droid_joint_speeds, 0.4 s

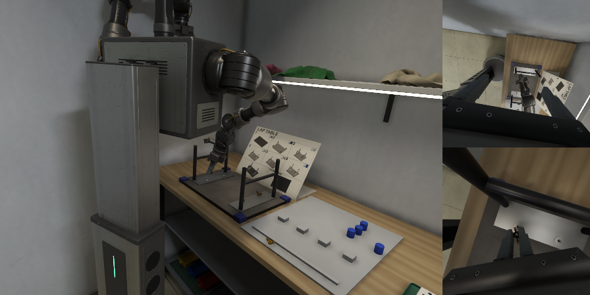R joints 78 1 -120 85 -40 -4 -109, 444 56 76, -6 34 -94, 98 19 0, 12. L joints 159 21 -134 97 -77 59 30, 450 262 643, 0 0 -100, 90 -44 0, 110. Torso joints 878. Base. Camera -601 -594 573, 83 47 -29, 51 -86 6

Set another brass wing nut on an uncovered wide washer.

[-0.08, -0.13, -0.07, -0.26, 0.03, 0.13, -0.18, 1.00, 0.00, 0.01, -0.01, 0.00, 0.00, 0.00, -0.01, 0.00, 0.000, 0.000, 0.000, 0.000]
